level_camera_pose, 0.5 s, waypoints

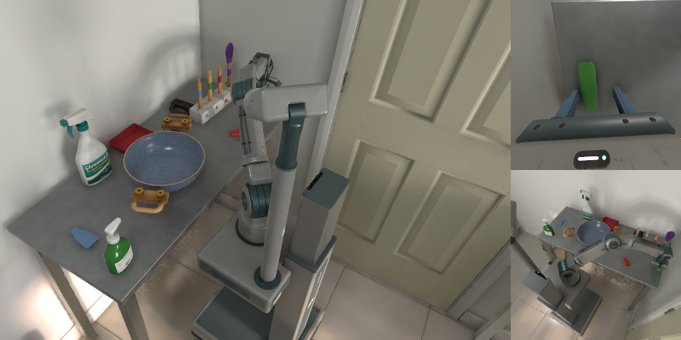R 83 1092 1529, 0 100 0, -43 0 -90, 64. Base. Camera 1108, 4 71 71, 100 -6 0
R521773632500600500457500410064 B500500500

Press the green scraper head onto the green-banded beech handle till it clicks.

R521774632500600501458501409064
